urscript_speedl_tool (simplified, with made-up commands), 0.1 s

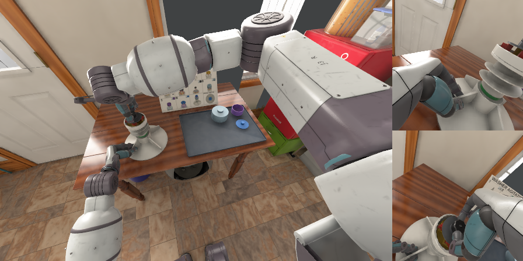R -294 435 439, 0 100 -1, -19 1 98, 14, tips 25 34 133, 26 80 135, 9 55 80. L -343 607 368, 41 59 69, 86 1 -51, 0, tips 21 -45 153, 29 -65 154, 6 -65 154. Base. Head -17 51. Camera 1401, 0 78 63, 100 0 0

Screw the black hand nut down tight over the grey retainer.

right: speedl(in_tool([0.003, -0.002, -0.001, -0.02, 0.00, 1.48]), a=5)
right: rq_move(255)
right: set_thumb([0.000, 0.000, 0.000])
right: set_index([0.000, 0.000, 0.000])
right: set_middle([0.000, 0.000, 0.000])
left: speedl(in_tool([0.000, 0.000, 0.000, 0.00, 0.00, 0.00]), a=5)
left: rq_move(255)
left: set_thumb([0.000, 0.000, 0.000])
left: set_index([0.000, 0.000, 0.000])
left: set_middle([0.000, 0.000, 0.000])
set_base([0.000, 0.000, 0.00])
set_head([0.00, 0.00])
